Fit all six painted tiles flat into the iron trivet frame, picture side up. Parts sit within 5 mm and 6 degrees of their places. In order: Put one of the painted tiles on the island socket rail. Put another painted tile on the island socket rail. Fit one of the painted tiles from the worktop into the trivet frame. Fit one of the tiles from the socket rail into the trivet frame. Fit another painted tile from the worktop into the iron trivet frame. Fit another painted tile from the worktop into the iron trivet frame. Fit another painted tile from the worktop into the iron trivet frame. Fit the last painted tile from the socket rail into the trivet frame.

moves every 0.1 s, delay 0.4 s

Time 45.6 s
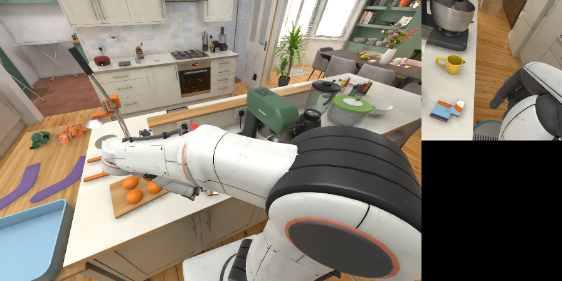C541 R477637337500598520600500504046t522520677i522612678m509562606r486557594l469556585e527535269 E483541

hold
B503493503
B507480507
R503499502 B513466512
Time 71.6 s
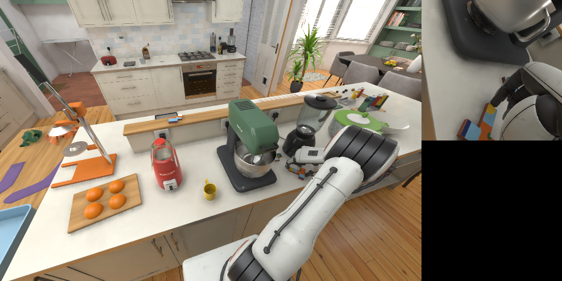C541 R621683390510598519414499550052t521516677i521617678m509562605r486557594l470555584e578564310 E483541

Rm500500495r500500496l501501496
R499504500t502528496i503474496m500500495r500500496l501501496
Rr500500496
Rm500500496r499501496l500501497
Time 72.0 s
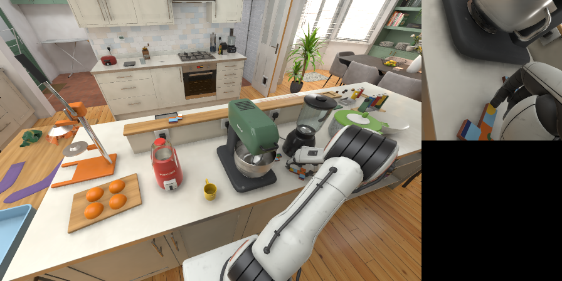C541 R621683390511598519414500551050t521516676i521615678m509561602r486557591l470556582e578564310 E483541

Rm500500496r499501496l500501497
hold
Rm500501496r500501496l500501497
R499503499
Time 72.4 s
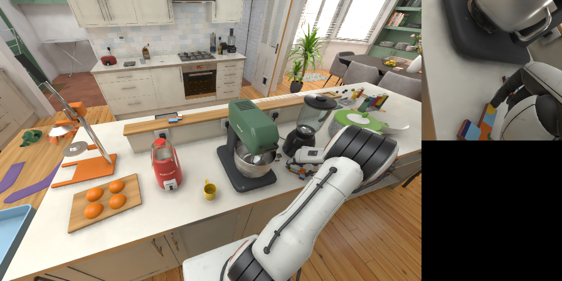C541 R621683391511598519414500551049t521517676i522615678m509561596r486557586l470557577e578564310 E483541

R499497499
R499489500t502527497m500502498r499502498l500501499
R499476500
R497466499
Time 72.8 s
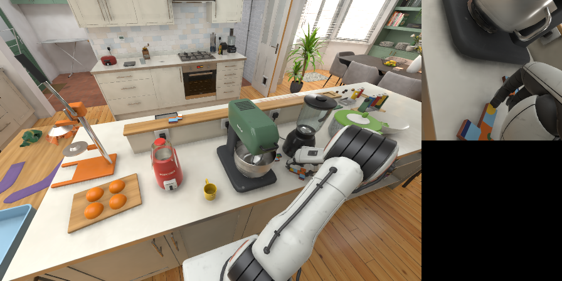C541 R621683391511598519414500551050t521517676i522614678m509562591r486558582l469558574e578564310 E483541

R494461498500501501500
R491457498500502501500
R489452497499504500500
R487449497499505500500
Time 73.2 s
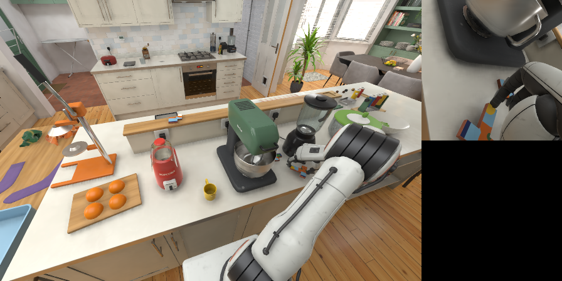C541 R621676390510598519414499550051t521517677i522614678m509564589r485560580l469559572e576562309 E483541

R485446497500505500500
R485446496500505501500
R485446496500504501500
R486447497499504501500
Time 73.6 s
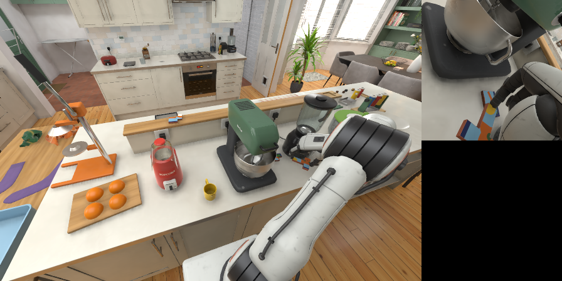C541 R617657390511598518416499554051t521517677i522614678m509564589r485560580l469559572e569554303 E483541

R485446498499505500500
R483447499500505500500
R479449500500505500500
R476450502500505501500
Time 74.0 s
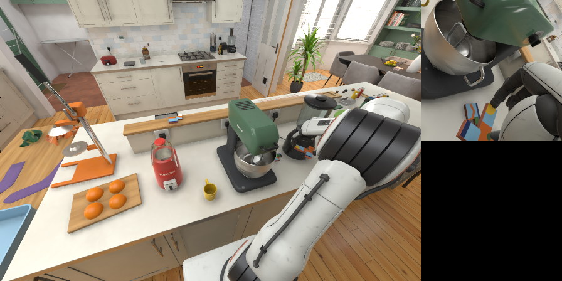C541 R611634388512598518420498560051t521517677i522614678m509564589r485560580l469559572e559546296 E483541

R472452505500505501500
R469455507499505500500
R464459510499505500500
R461462512500505500500
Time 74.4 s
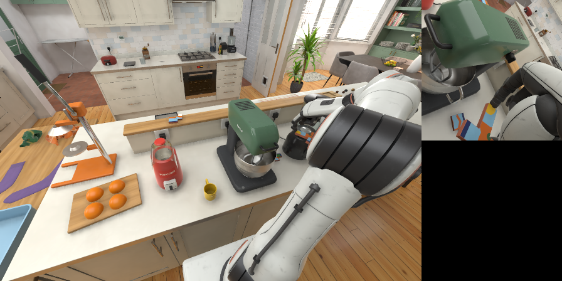C541 R604611388513598517425499566051t521517677i522614678m509564589r485560580l469559572e549541289 E483541

R459466514501504500500
R456469516501504501500
R455473518501504501500
R453477519501504500500
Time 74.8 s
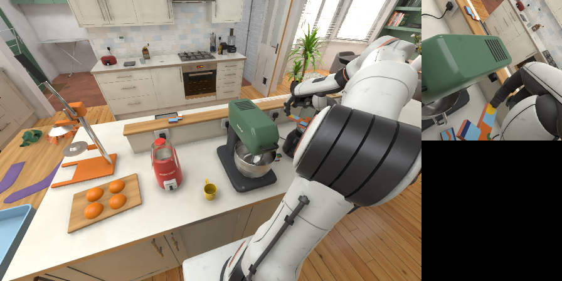C541 R590592392515598515431500572051t521517677i522614678m509564589r485560580l469559572e541538284 E483541

R453482520501504500500
R451484521501504500500
R450489521501505501500
R449494521501507501500
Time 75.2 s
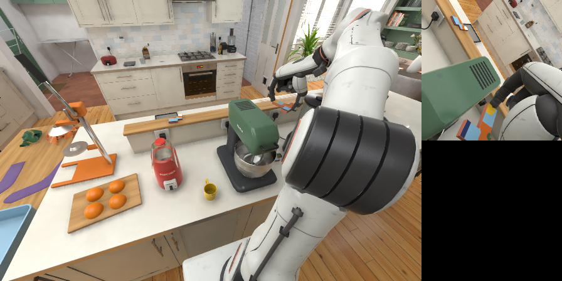C541 R571580400515598514436499577051t521517677i522614678m509564589r485560580l469559572e535536281 E483541

R450499521501509500500
R450503522501511500500
R450508522501512501500
R452512522501512501500
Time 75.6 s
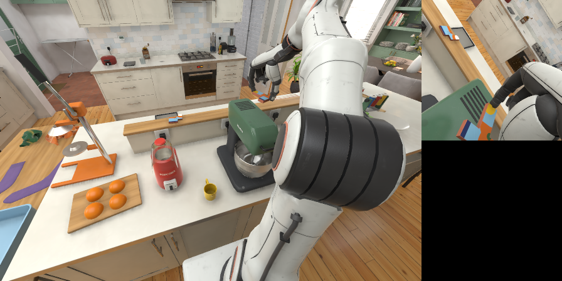C541 R550574409517598512442500582051t521517677i522614678m509564589r485560580l469559572e532536281 E483541

R452515522501511500500
R453517522501511500500
R453519522501511500500
R454521522501512500500
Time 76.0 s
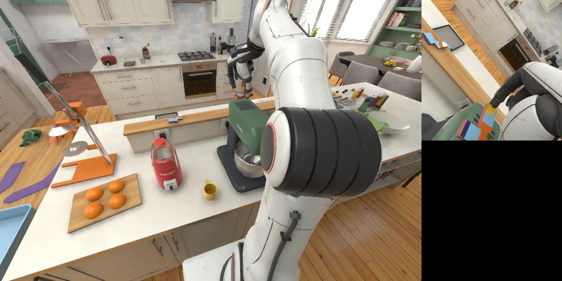C541 R528576418518598509457500590051t521517677i522614678m509564589r485560580l469559572e529536284 E483541

R456522523501512500500
R458524524501512500500
R461527526501509500500
R464529527
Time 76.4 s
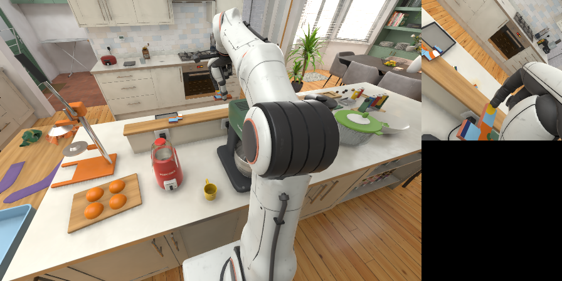C541 R507584428520598505473500596051t521517677i522614678m509564589r485560580l469559572e525538292 E483541

R467531528501497500500
R472533528501491500500
R477536530501488501500t503528496r500501499
R481539531501488501500
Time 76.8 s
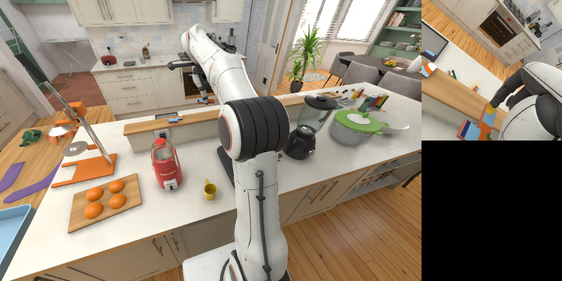C541 R489595439521598502489500599051t521517677i522614678m509564589r485560580l469559572e517544305 E483541

R485540531501488501500
R486539530502487501500
R489536526502489501500
R493532519501492501500
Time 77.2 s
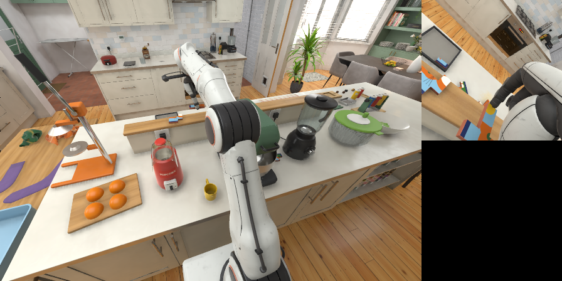C541 R477610452521598505476501597051t522517677i522614678m509564589r485560579l469559572e510553318 E483541

R497526512
R500521507
R501512502
R502503500501500501500
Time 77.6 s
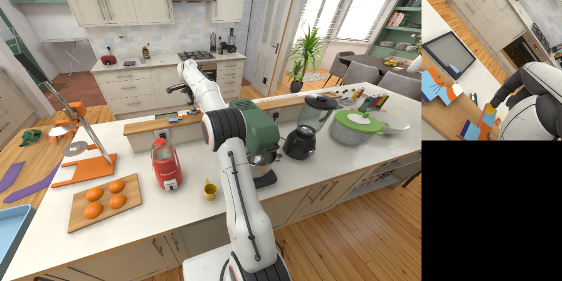C541 R470627464520598508461500592051t522517677i522614678m509564589r486561579l469559572e507564330 E483541

hold
hold
hold
hold
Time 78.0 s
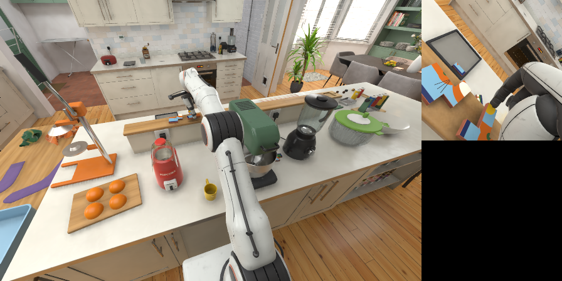C541 R469635467519598509459500591051t522517677i522614678m509564589r486561579l469559572e507568334 E483541

R502499498
hold
R502499499t501528496r500501500
hold
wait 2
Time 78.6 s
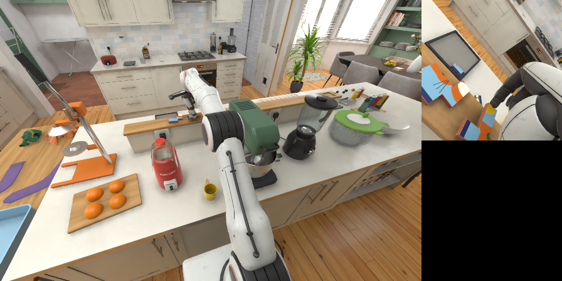C541 R469635467519598509459499591051t522517677i522614678m509564589r486561579l469559572e507568333 E483541

R500505499500500499500
R500511500
R500512500499500499500
R501507499
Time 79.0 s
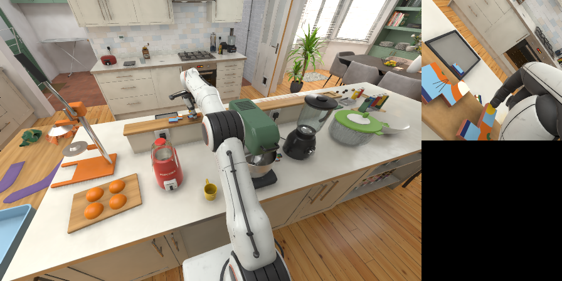C541 R469635467519598509459499591051t522517677i522614678m509564589r486561579l469559572e507567334 E483541

R501502499
hold
hold
R501500499t501514499i501487499
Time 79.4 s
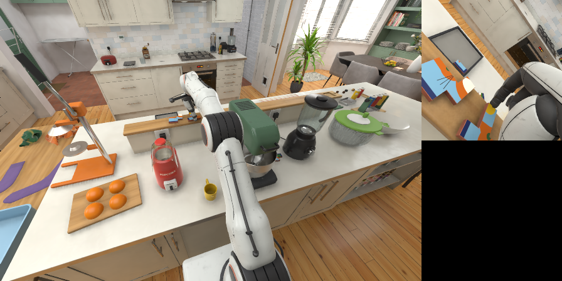C541 R469639467520598508459501591051t522517677i522614678m509564589r486561579l469559572e507569334 E483541

R501499499t501500500i500499500
Rt500499500i500501500
R502498499t500499500i500501500
Rt500499500i500502500
R501496499t500498500i500502500
R500494499t500492500i500509500m500499506r500497504l501498504
R500491498m500499508r500496505l500498504
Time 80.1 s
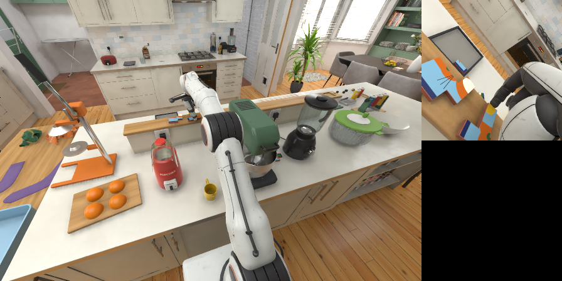C541 R469639467520598509459501591054t522515677i522616678m509564589r486561579l469559572e507569335 E483541

R501490498m500499508r500498509l501497508
R501489499m500500509r500499506l500499505
R501493499m500499508l501500504
R501497499m500499506r500500503l501500502
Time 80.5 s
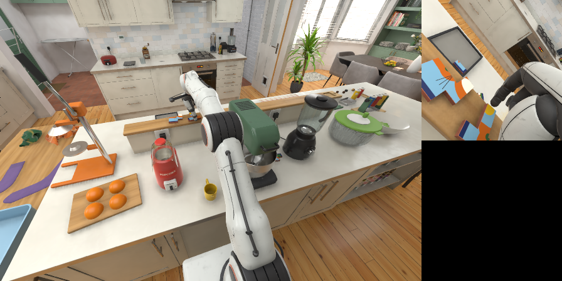C541 R469638467520598509459500591058t522512677i522620678m509564590r486560580l469559573e507569335 E483541

Rt500501500r500500503l501500502
Rm500500501r500500503l500500502
R501497499r500500503l500500502
R504488497m500500501
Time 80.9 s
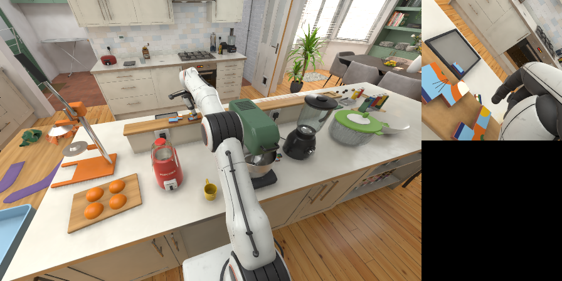C541 R469634467520598509459500591066t522507677i522626678m509562602r486557589l469556580e507569334 E483541

R508477494l501499501
R515467488501502501500l501499501
R521465483501504501500
R527463479502505501500
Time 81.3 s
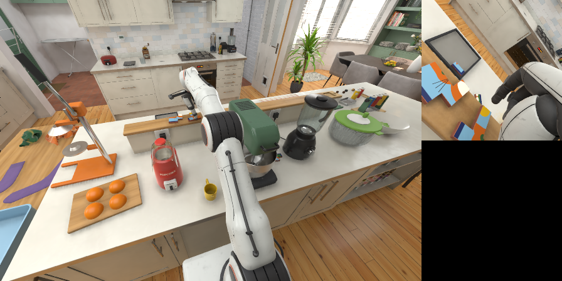C541 R469634467520598508459501591065t522507677i522626678m509562605r486557592l469556583e507569334 E483541

R530461477502506501500
R532460476501506501500
R532461476500506501500
R533463476501506501500
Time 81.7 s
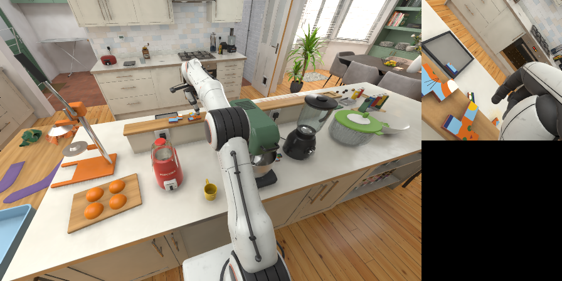C541 R475622463520598509462499592065t522507677i522626678m509561606r486557594l470555584e510561329 E483541

R534464476501506501500
R536466477501506500500
R539468478501505500500
R541471478500501501500
